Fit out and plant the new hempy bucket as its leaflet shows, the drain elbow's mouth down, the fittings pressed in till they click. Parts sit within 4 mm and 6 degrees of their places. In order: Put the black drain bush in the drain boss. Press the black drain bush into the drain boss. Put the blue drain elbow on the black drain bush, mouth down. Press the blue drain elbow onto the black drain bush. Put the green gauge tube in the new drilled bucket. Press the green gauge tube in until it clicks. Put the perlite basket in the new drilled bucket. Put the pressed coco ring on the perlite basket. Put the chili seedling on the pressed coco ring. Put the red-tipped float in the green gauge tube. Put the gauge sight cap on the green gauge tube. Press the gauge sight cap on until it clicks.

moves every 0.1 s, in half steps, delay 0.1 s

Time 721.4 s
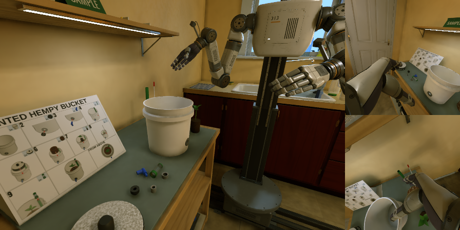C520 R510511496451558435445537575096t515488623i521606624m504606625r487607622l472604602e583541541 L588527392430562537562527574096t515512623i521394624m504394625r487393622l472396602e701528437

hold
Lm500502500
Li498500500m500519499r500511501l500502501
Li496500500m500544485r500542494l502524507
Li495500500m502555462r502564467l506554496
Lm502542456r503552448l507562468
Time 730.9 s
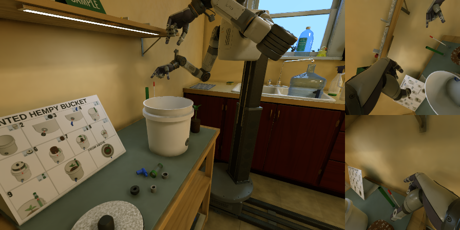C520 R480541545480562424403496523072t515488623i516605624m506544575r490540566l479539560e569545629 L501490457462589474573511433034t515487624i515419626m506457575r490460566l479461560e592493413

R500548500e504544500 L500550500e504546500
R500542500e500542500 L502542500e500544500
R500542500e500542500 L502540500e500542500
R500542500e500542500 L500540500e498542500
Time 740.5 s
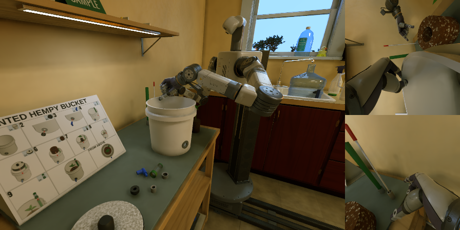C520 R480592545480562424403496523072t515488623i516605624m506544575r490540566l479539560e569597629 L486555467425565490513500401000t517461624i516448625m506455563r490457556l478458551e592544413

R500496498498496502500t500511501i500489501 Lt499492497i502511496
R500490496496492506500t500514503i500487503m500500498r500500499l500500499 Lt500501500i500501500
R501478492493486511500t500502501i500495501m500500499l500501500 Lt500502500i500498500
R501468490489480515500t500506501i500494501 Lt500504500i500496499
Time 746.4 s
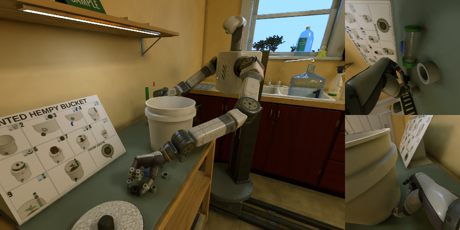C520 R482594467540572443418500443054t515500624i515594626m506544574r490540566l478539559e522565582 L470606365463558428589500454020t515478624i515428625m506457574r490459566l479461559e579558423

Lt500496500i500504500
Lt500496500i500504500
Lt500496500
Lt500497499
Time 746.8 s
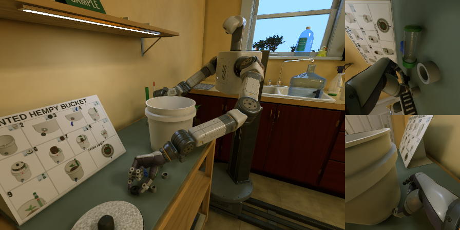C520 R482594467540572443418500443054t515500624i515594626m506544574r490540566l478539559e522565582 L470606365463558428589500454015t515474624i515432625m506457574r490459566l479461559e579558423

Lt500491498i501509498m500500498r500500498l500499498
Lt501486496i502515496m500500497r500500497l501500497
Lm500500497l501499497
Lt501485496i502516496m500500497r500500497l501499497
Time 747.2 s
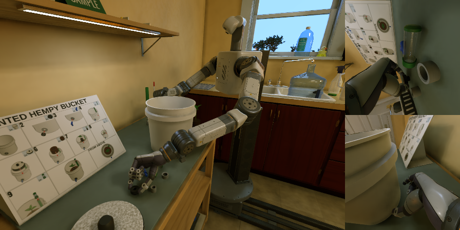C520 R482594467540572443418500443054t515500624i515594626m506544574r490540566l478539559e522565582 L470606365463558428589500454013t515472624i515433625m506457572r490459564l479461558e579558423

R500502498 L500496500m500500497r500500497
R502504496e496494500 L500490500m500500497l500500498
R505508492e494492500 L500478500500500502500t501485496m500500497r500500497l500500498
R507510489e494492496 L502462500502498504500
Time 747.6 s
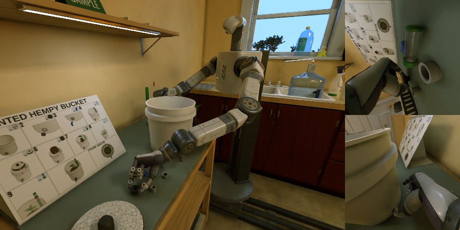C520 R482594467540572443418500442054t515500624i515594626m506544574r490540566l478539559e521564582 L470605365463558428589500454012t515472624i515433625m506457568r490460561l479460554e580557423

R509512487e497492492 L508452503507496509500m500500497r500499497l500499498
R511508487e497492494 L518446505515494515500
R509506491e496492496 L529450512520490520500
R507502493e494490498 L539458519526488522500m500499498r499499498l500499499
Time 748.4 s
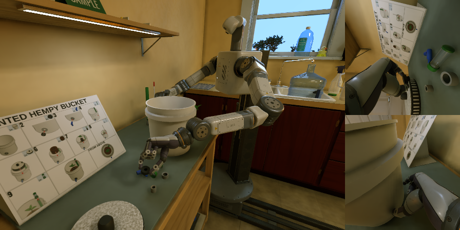C520 R484596464540572443418500442054t515500624i515594626m506544574r490540566l478539559e520561580 L482589371457567440590531470013t515472624i515433625m506456563r490458556l478458551e604556416

L565494539535490517500
L565500541535490515500
L565504541537490513500
L565508543537488513500
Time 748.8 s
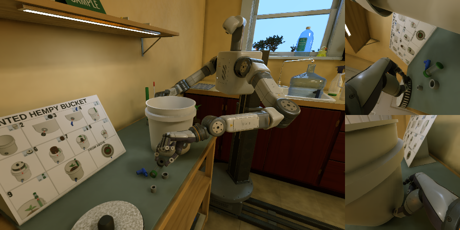C520 R484596464540573444418500442054t515500624i515594626m506544574r490540566l478539559e520561580 L493588379453574452588546484013t515472624i515433625m506456563r490458556l478458551e616558417

L565510545537488513500
L563512545537490511500
L559512545537490511500e559540545
L554514547537490511500
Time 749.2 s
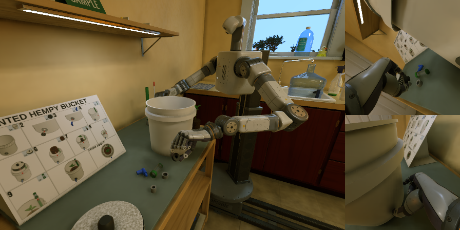C520 R484596464540572444418500442054t515500624i515594626m506544574r490540566l478539559e520561580 L508590390448581471583556506013t515472624i515433625m506456563r490458556l478458551e634567426

L552516548537490511500
L546514548535490511500
L540518549537490511500
L532516551537492511500
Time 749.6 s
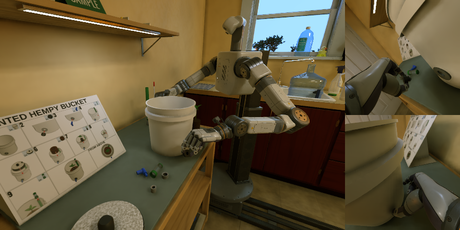C520 R484596464540572444418500442054t515500624i515594626m506544574r490540566l478539559e520562580 L517593399444582486578558525013t515472624i515433625m506456563r490458556l478458551e641574435

L524516550537492513500
L516516549537492513500
L506514547535494513500
L499510542531496511500
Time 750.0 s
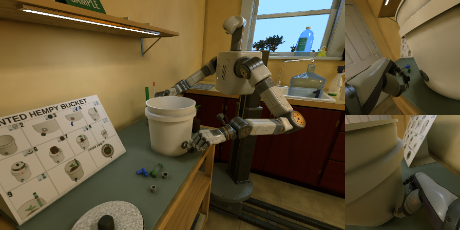C520 R484596464540572444418500442054t515500624i515594626m506544574r490540566l478539559e520562580 L522596411436577506570554547013t515472624i515433625m506456563r490458556l478458551e647582448

L493506534525498510500
L494504522515498507500
L495504510508500503500
L498502504504500500500
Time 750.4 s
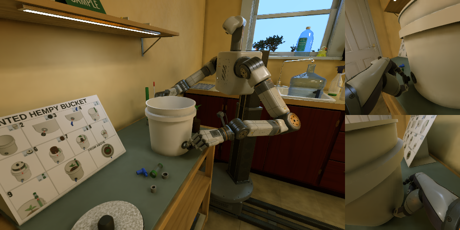C520 R484596464540573444418500442054t515500624i515594626m506544574r490540566l478539559e520562580 L521597418431571516565551556013t515472624i515433625m506456563r490458556l478458551e647585452

L500500500
hold
hold
L498500500
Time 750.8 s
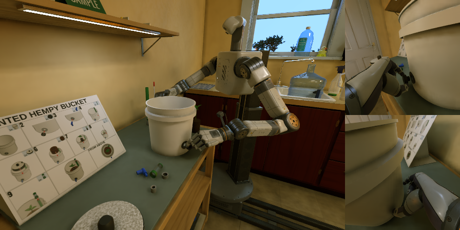C520 R484596464540573444418500442054t515500624i515594626m506544574r490540566l478539559e520562580 L521597418431571517565550557013t515472624i515433625m506456563r490458556l478458551e647585452

hold
L496502502
L496502504
L496502504502500502500
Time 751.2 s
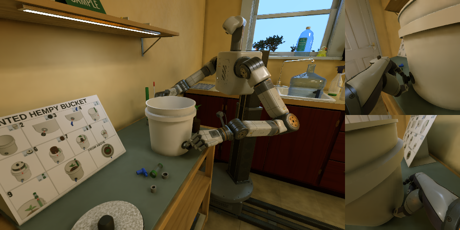C520 R484596464540573444418500442054t515500624i515594626m506544574r490540566l478539559e520562580 L521598418431571517565550557013t515472624i515433625m506456563r490458556l478458551e646585453

L496500504
L494500505
L491500509
L491500509
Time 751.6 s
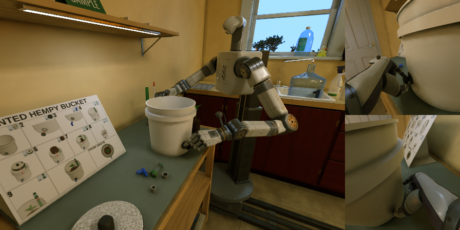C520 R484596464540573444418500442054t515500624i515594626m506544574r490540566l478539559e520562580 L519598419431570517565550557013t515472624i515433625m506456563r490458556l478458551e645586454

L493500509
L496500506
L498500504
hold
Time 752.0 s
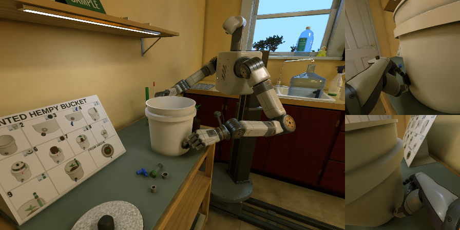C520 R484596464540573444418500442054t515500624i515594626m506544574r490540566l478539559e520562580 L518598421431570517565550557013t515472624i515433625m506456563r490458556l478458551e644588455

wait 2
Lt500493498i501508498
Lt499500500i500501500
Lt500502500i500498500
Lt500504500i500496500
Lt500510500i500490500m500501503r500501502l500501501
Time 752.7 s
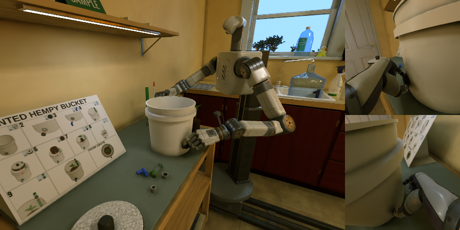C520 R484596464540573444418500442054t515500624i515594626m506544574r490540566l478539559e520562580 L518598421431570518565550557016t515474624i515432626m506456563r490458556l478458551e644588455

Lt500510500i500490500m500500506r500503503l500500503
Lt500507500i500494500m500500506r500501506l500501504
Lt500502500m500500506
Lm500500505r500501503l501503504
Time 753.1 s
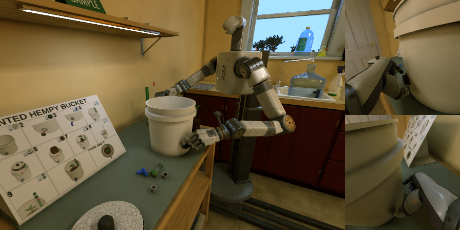C520 R484596464540573444418500442054t515500624i515594626m506544574r490540566l478539559e520562580 L518598421431570518565550557030t515484624i515422626m506456569r490460561l478459555e644588455

Lm500500504r500500502l501502503
Lr500500502l501501503
Lr500499503
Lm500500501r500500502l500500502
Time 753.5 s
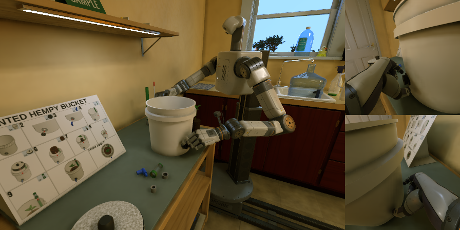C520 R484596464540573444418500442054t515500624i515594626m506544574r490540566l478539559e520562580 L518598421431570518565550557029t515484624i515422626m506456574r490460565l479461559e644588455

Lr500500502l500500501
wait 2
L504500496
L511502493
L521506492
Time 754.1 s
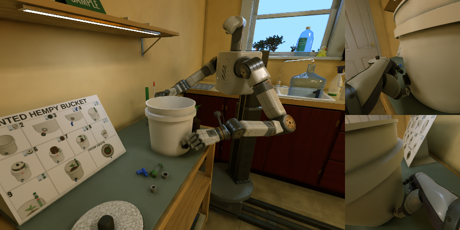C520 R484596464540572444418500442054t515500624i515594626m506544574r490540566l478539559e520562580 L519598420431570517565550557029t515484624i515422626m506456574r490460566l479461560e645587454

R502500500e496492504 L530512496
Re492488505 L531516509498500500500
R502500500498500500500 L524516520
Re494492505 L510512525
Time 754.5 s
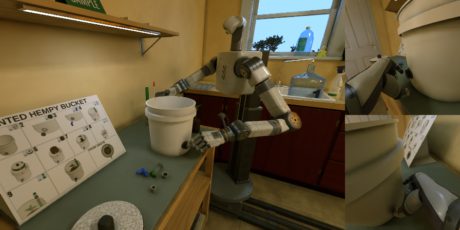C520 R484596464540573444418500442055t515500624i515595626m506544574r490540566l478539559e519560581 L524600421431570517565550557029t515484624i515422626m506456574r490460566l479461560e650584454

L498506522
R504500496e492486501 L493502515
R506500495e494486502 L491502511
R509498493e492484499 L491500511i501501500
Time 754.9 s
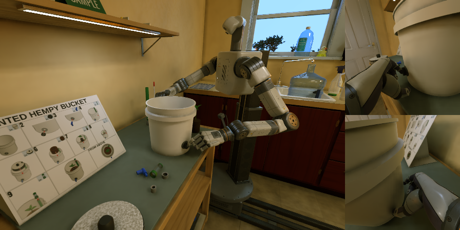C520 R485596464540572443418500443055t514500624i514595625m506544574r490540566l478539559e517558582 L524602425431570517565551557030t515484624i514422626m506456574r490460566l479461560e650586459

R511498493500500500500i501499500e494488498 L491500513
R511498491e494486498 L491500515
R513498489t503499500e496490496 L489500517i503502500
R517498487t505500501i503498501e500496494 L489500517i503503500
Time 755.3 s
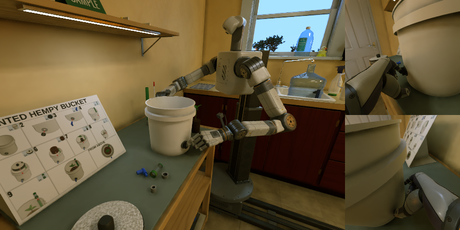C520 R485596464539573443418500443055t511499624i512596625m506544574r490540566l478539559e516555582 L524602426431570516564551558030t515484624i513420625m506456574r490460566l479461560e649588461

R519498486t506500501i504497501e503498492 L488498519i503504500
R522498482t508500501i505496501e501496490 L486498521i504505500
R524498480t509500501i506495502e499492488 L484498523500506500500i504506500
R526498478t511500501i507495502e499492488 L482498523i505507500
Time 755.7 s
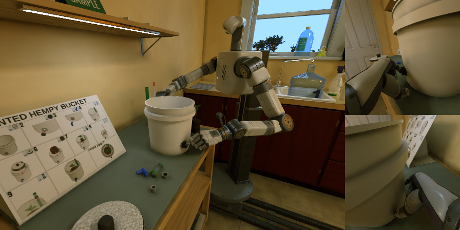C520 R485596464538573443417500444056t510499624i512597624m506544574r490540566l478539559e515553582 L523602427430570515563550559031t515484624i513418625m506456574r490460566l479461560e648590464

R528498476t512500501e501492486 L482500525i505509500
Rt510501501i506493502e503496486 L484500527i505510500
R530498474t507511501i505486502m500500498r500500498l501501499 Li506511500
Rt506521501i504477502m500500497r500500497l501501497 Li506512500
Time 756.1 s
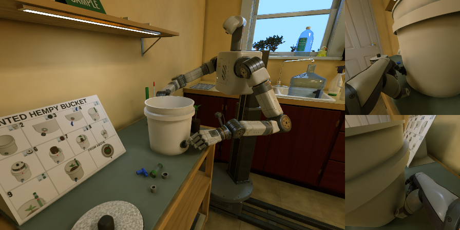C520 R484596464538573444417500444056t509499624i511597624m506544574r490540566l478539559e514552583 L523602427430570514563550559032t515484624i513418625m506456574r490460566l479461560e647591466

Rt507526501i505471501m500500497 L484500523i506513500
Rt508521501i505475502m500500497r500500497l501500497 Li506514500
R532500475t509514501i505481502m500500497r500500497 Li507514500
Rt510508501i504485502m500500497l500500498 Li507514500
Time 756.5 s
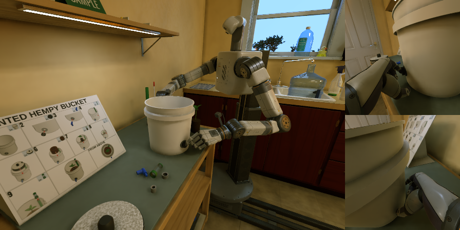C520 R484596464538573444417501445052t505504624i511597624m506544570r490540562l479539556e514551583 L523601427430570514562551560030t515484624i513421625m506456574r490460566l479461560e647591466

Rt510505501i504487502m500500497r500500497l500500498
Rt510503502i504490502m500500497l500500498
R530500474t510502502i504491502m500500497r500501498l500501499 L486502521
R528500476t511501502i504492502m500500499r500502500 L486502519i507512499
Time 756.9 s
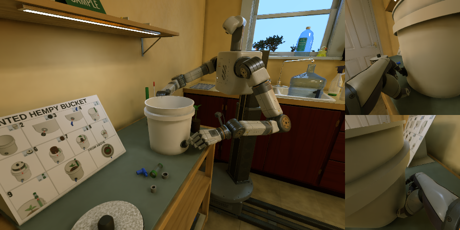C520 R484596464538573444417501445054t504502623i511598624m506544567r490540559l479539553e514551583 L522601427430570514562551559029t515484624i513423625m506456574r490460566l479461560e647591466

R526500478t511500501i504493502m500500502r500501501l500501501 L489502515500510498500
R524502482t511501501r500500502l500500502 L491502513i508511499
R519502484t511503501i504491502 L493502511
R515502485t511502502i504492502 L493502509
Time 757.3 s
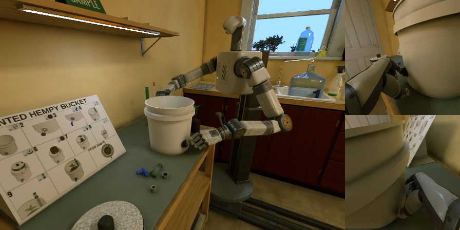C520 R484596464539573444417500444054t504501623i511597624m506544568r490541561l478540555e514551583 L523601427430570515563551559027t515484624i517428625m506456574r490460566l479461560e648590464

R513502487i504492502 L493502507i505505500
R511504489t510502502m500500501 L496502506i504503500
R509504491t510502501i504494501m500500502r500500501l501500501 L498502504i503501501
R507504493t509506501i503493501m500500501 L498502502i502499501
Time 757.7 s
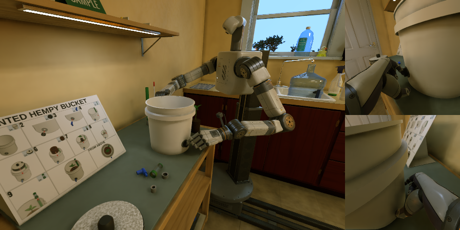C520 R484596464539573444418500443055t506500624i512595625m506544569r490541561l478540555e514552583 L523601426430570516564550558025t515483624i519430625m506456574r490460566l479461560e648589462

R504504494t508510501i503489501m500500499r500501499l501500499 L498502500i501498501
R502502496t507508502i502492502m500500497r500500497l500500498 L500502498i500496501
R498502500t506506501i502494501 L502502496i500495500
R496502502t505503501i501496501r499501498 L504502494i499494500
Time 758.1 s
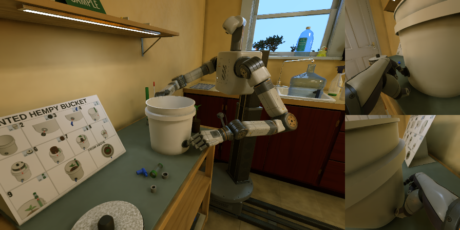C520 R484597465540572443418500443051t511502624i514592626m506544567r490541559l479540554e514552583 L524601425431570517565550557027t515483624i519427626m506456574r490460566l479461560e650586459

R492502505i501499500r499501500 L505500490i499495500
R492502505t502499500m500500502r500500502l500500501 L511500485i499496500
R492502505i500502500l501500502 L518500479i498498500
Rt500496500i500504500m500500506r500500504l500500504 L518500479i497500500
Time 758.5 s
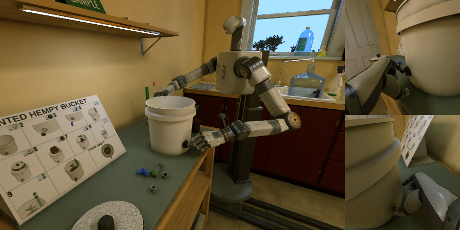C520 R482597466540572443418500443049t515503625i515591626m506544568r490541561l478540555e514553583 L526602423431570517565550557029t515483624i518422626m506456574r490460566l479461560e653583455

Rm500500506r500500504 L513500483
Ri500502499 L507500491
Rr500500502l500500501
hold
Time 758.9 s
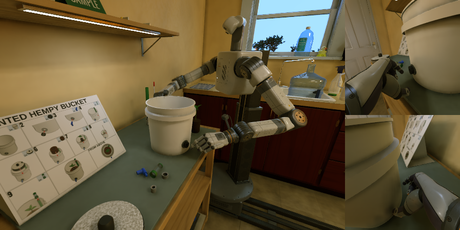C520 R482597466540572443418500443054t515500625i515594625m506544574r490541564l478540558e514553583 L528601420431570517565550557029t515484624i515423626m506456574r490460566l479461560e654580453

Rr500499501
Rr500499501l501499501
L502500498
hold
R498500500
hold
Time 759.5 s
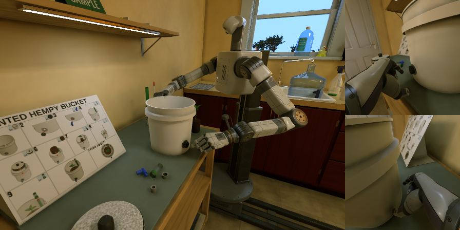C520 R482597466540572443418500443054t515500625i515594625m506544574r490540566l479539559e514553583 L528601420431570517565550557029t515484624i515423626m506456574r490460566l479461560e655579452

hold
L502500494t500502500i500498500
L505498484502500498500t500512500i500489500
L505494466502500494500
